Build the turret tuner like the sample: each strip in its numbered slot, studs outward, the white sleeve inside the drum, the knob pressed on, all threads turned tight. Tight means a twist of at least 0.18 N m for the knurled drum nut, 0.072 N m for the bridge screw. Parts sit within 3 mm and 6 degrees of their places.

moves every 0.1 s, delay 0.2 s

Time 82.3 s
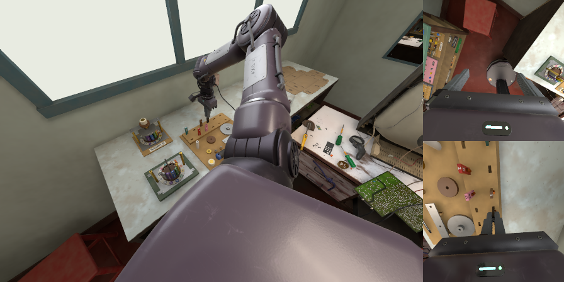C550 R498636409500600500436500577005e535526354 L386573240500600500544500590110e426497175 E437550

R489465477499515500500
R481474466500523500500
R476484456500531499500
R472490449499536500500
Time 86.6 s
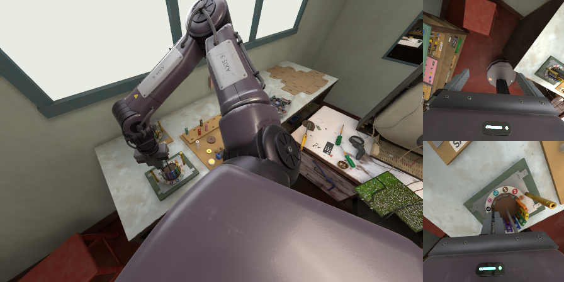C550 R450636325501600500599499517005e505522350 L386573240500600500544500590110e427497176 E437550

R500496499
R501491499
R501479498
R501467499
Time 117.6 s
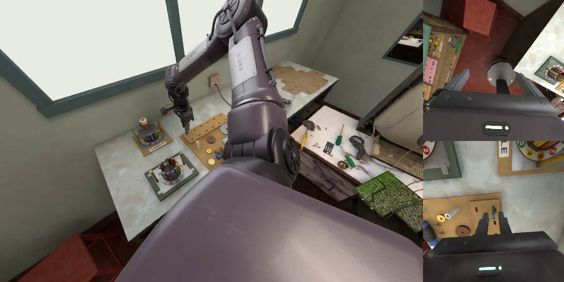C550 R470638386500600500436500577022e522521352 L386573240500600500544500590110e427496175 E437550

hold
hold
hold
hold
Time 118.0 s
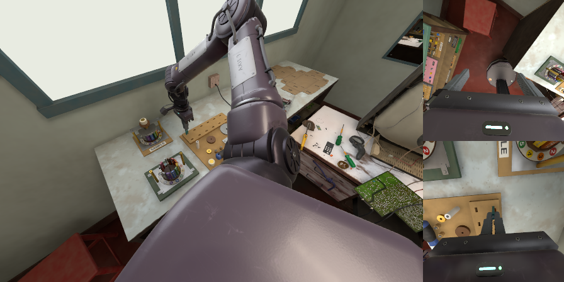C550 R469638386500600500436500577005e521521352 L386573240500600500544500590110e427496175 E437550

R501496499
R501492498500501500500
R500485497500502500500
R500477495501505500500
R498473490500514500500
R497475484500524500500
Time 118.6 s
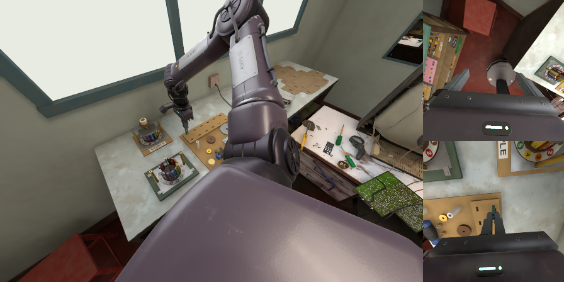C550 R469635385500600500437500577005e522520351 L386573240500600500544500590110e427496175 E437550

R495481479500535500500
R493487475500542501500
R492490473500545501500e509509504
R492490472500546501500
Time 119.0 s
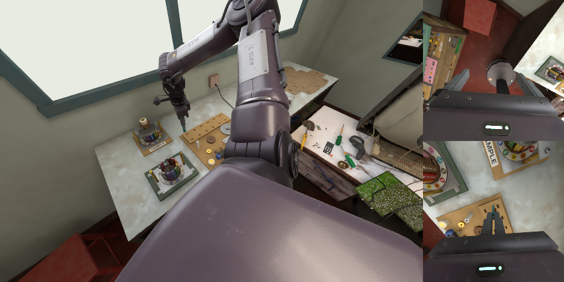C550 R468625380499600501467499595005e528517350 L386573240500600500544500590110e426497175 E437550

R492490472500546501500
R492490471499546501500
R492490471499546501500
R492490472499546501500
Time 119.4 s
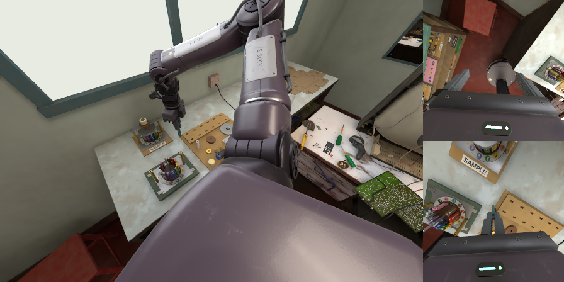C550 R464621368498600502535499594005e532520351 L386573240500600500544500590110e427496175 E437550

R493491472499547501500
R493491472499547501500
R492491472500546501500
R492490472500546501500
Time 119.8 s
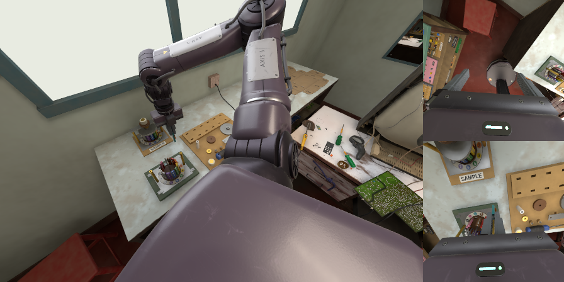C550 R461617358498600502582501557005e532521352 L386573240500600500544500590110e427496176 E437550

R492490471499546502500
R492491472499546502500e488499500
R493493474499544501500e485498500
R494498476499541501500
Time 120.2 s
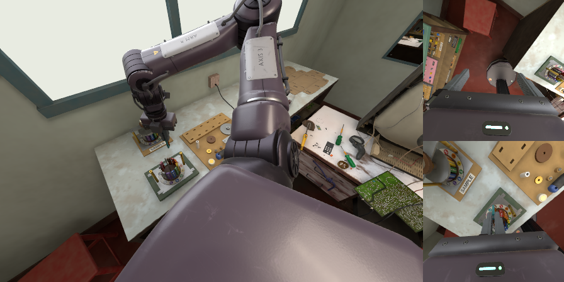C550 R457613344497600503598504482005e529519352 L386573240500600500544500590110e427496176 E437550

R495508481499532502500
R497520486499521502500
R499529493499511501500
R500534498500504500500
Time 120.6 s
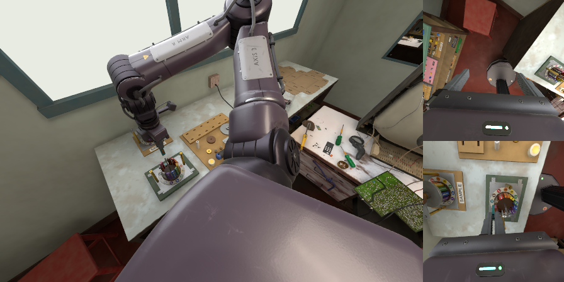C550 R454612335497600504575505434005e523519352 L386573241500600500544500590110e427497176 E437550

R500530500
R501522499
R501512499
R501505499
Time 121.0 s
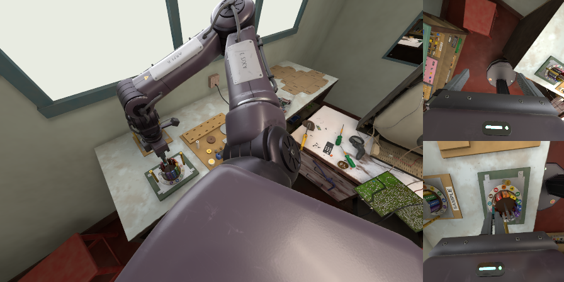C550 R453627333497600504564505423005e517523353 L386573240500600500544500590110e427497175 E437550

R501501499
R501500499
hold
hold
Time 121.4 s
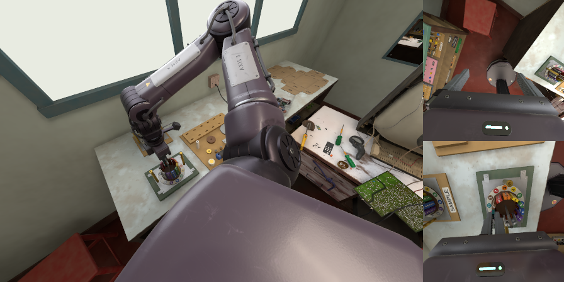C550 R453631333497600504564505424005e516524353 L386573240500600500544500590110e427497175 E437550

hold
R501500499499500501500
R501501499
R501502499499501501500
R501504499
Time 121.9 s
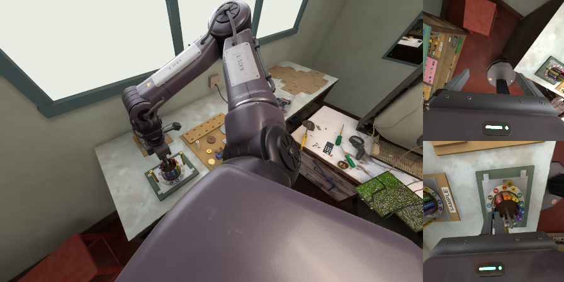C550 R453631333496600503564505423005e517525353 L386573240500600500544500590110e427497176 E437550

R500505499
R501506499
R501508499
R500500499
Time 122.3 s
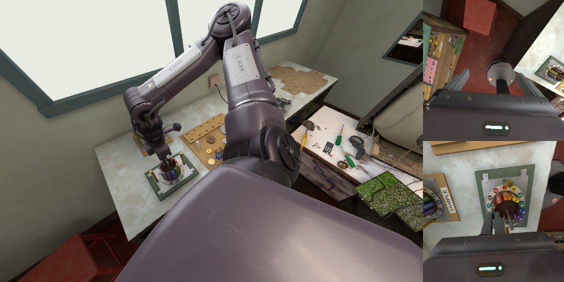C550 R453632333496600503563505423005e516525354 L386573241500600500544500590110e426497176 E437550

hold
hold
hold
hold
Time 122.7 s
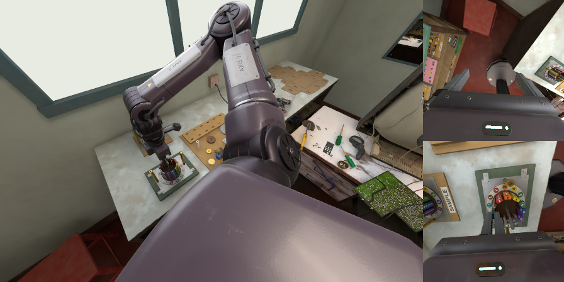C550 R453632333496600502564505423005e516525354 L386573241500600500544500590110e426497176 E437550

hold
R501498499
R501496499
hold
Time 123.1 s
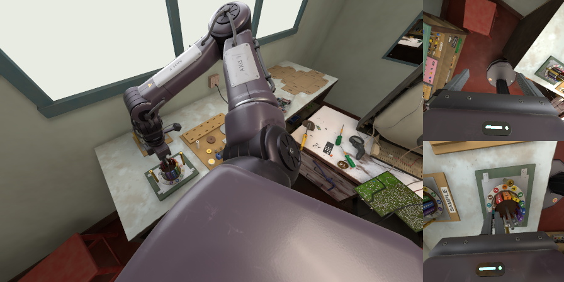C550 R453632333495600502564505423005e517525354 L386573240500600500544500590110e427497176 E437550

hold
hold
hold
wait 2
R501499499
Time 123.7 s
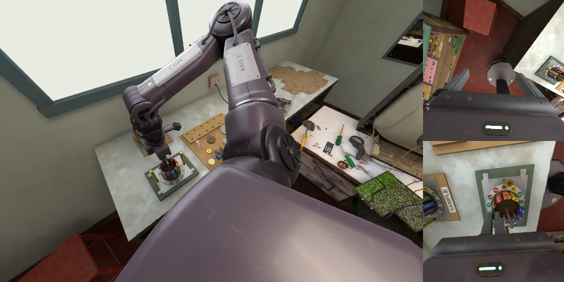C550 R453631333496600502564505423005e517525354 L386573240500600500544500590110e427497176 E437550

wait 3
R501500500501499500500
R502501500
R502502499
R501503499
R501504499
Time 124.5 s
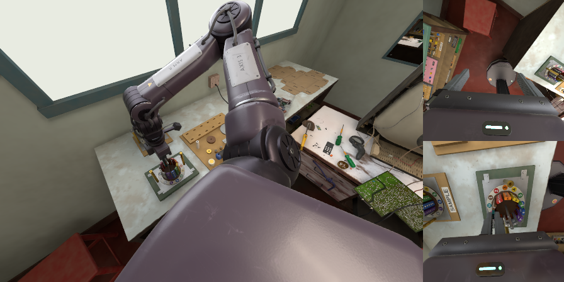C550 R453631333496600503564505424005e517525354 L386573240500600500544500590110e427497176 E437550

R501505499
R500505499
R500504499
hold
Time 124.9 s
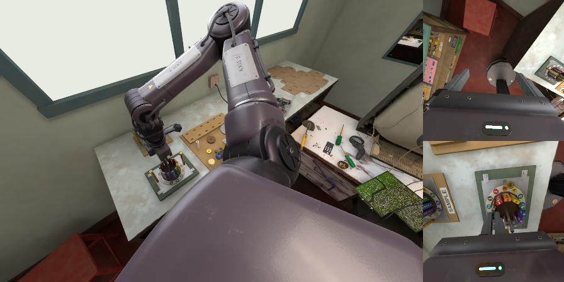C550 R453633333496600503564505424005e516525354 L386573240500600500544500590110e427497176 E437550

hold
R501499499
hold
hold
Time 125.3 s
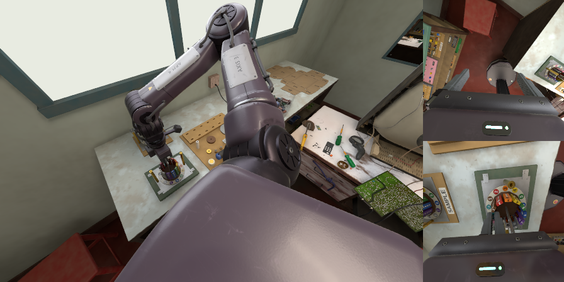C550 R453634333496600503564505424005e515526354 L386573241500600500544500590110e426497176 E437550

hold
R500499499500500500510
R500499499500500500508
hold
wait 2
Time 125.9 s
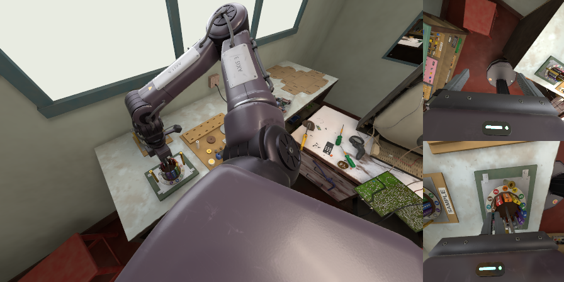C550 R453634333496600503564505424005e515526354 L386573240500600500544500590110e427497176 E437550

hold
R501498499
R502493499
R502484499
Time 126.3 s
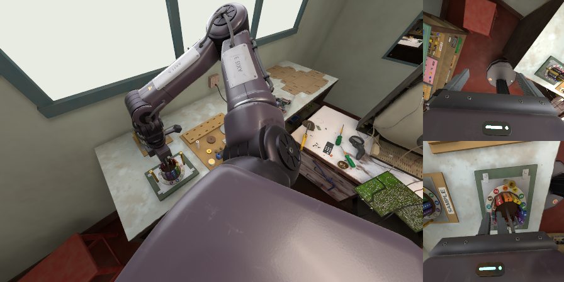C550 R453634333496600503564505424013e516526354 L386573240500600500544500590110e427497176 E437550

R501470499
R504462501
R510464507499500498500
R519476516498500497517
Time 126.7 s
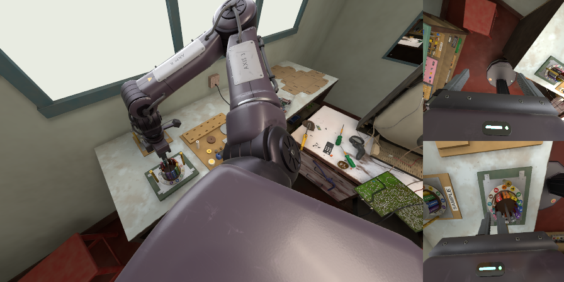C550 R453627333496600503564505424013e519523353 L386573240500600500544500590110e427497175 E437550

R530494527498500497500
R538510534e535515503
R542519538499500499500e537514500
R542522539e535512497
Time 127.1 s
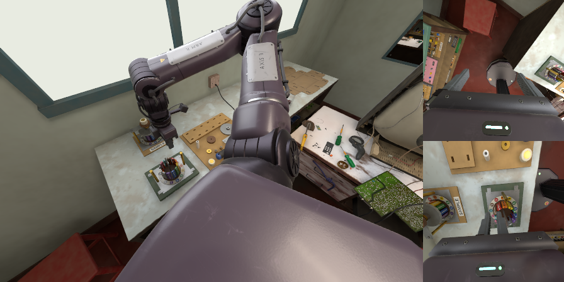C550 R463618342499600500564501424013e531523354 L386573241500600500544500590110e427497176 E437550

R540523536e528505494
R535523531e520504495
R526522522e512506498
R517521513
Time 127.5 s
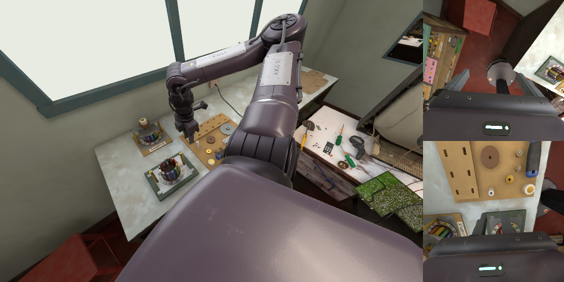C550 R480628358499600499564500424030e547529352 L386573240500600500544500590110e426497175 E437550

R509515506
R503508501
hold
hold
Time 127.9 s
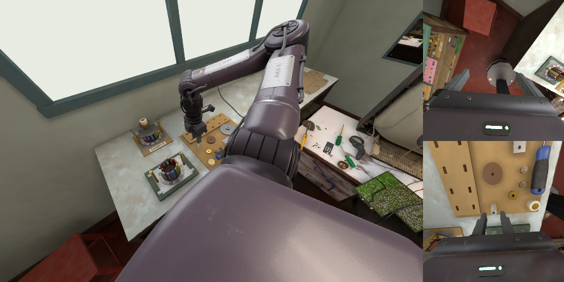C550 R486636364500600499564500424030e551532352 L386573240500600500544500590110e426497175 E437550

R502499498
hold
hold
R501501499
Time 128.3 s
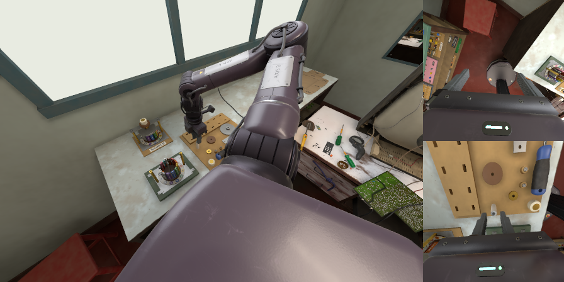C550 R486637364500600500564500423030e551533352 L386573240500600500544500590110e426497175 E437550

R501504499
R501508498
R502510498501501500500
R502509499
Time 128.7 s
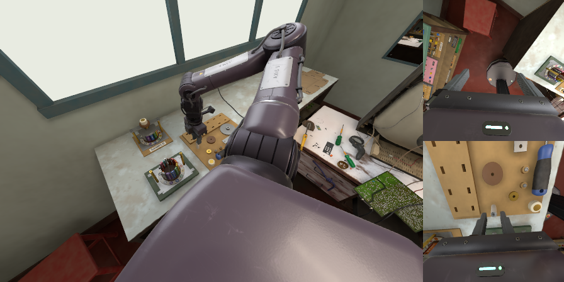C550 R486638364500600500564500423030e551533352 L386573240500600500544500590110e426497175 E437550

R501506499
hold
R501500498500500500479
hold
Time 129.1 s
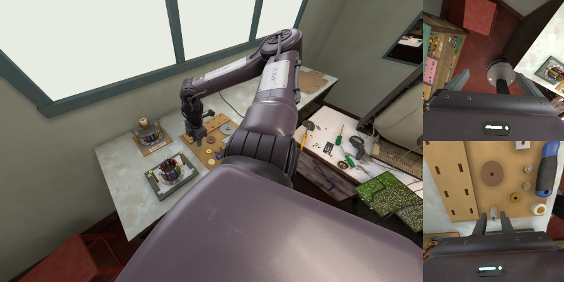C550 R486642364500600500564500423030e550536353 L386573240500600500544500590110e426497175 E437550

hold
hold
hold
hold
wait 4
